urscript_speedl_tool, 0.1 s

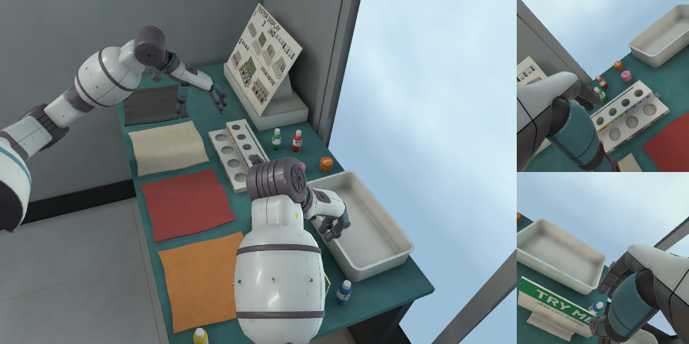R 151 707 520, 0 100 0, 94 0 33, 41, tips 21 26 153, 30 87 155, 6 89 154. L -157 730 995, 0 100 0, -96 0 -27, 119, tips 21 13 152, 30 -130 154, 6 -130 154. Base. Camera 968, 3 70 71, 100 -4 0

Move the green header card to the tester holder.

speedl(in_tool([0.063, 0.030, 0.091, 0.00, 0.00, 0.00]), a=5) # right
rq_move(179) # right
set_thumb([-0.010, -0.096, 0.019]) # right
set_index([0.000, 0.067, 0.013]) # right
set_middle([0.000, 0.012, 0.003]) # right
speedl(in_tool([0.000, 0.000, 0.000, 0.00, 0.00, 0.00]), a=5) # left
rq_move(0) # left
set_thumb([0.000, 0.000, 0.000]) # left
set_index([0.000, 0.000, 0.000]) # left
set_middle([0.000, 0.000, 0.000]) # left
set_base([0.000, 0.000, 0.00])
